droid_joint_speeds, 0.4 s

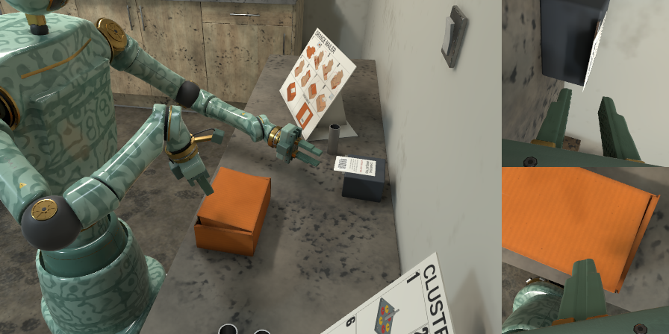R joints 80 32 -72 113 96 -105 73, 500 -70 152, 28 21 -94, 59 -81 0, 0. L joints 45 31 -41 71 34 -4 102, 724 228 85, 92 -35 -15, 14 -5 99, 29. Torso joints 273. Base. Camera 813 -772 758, -23 78 -58, 96 27 -2

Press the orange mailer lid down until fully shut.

[-0.18, -0.18, -0.10, -0.17, -0.32, 0.14, -0.04, 1.00, 0.00, 0.00, -0.01, -0.01, 0.00, 0.01, 0.00, 0.74, 0.000, 0.000, 0.000, 0.000]
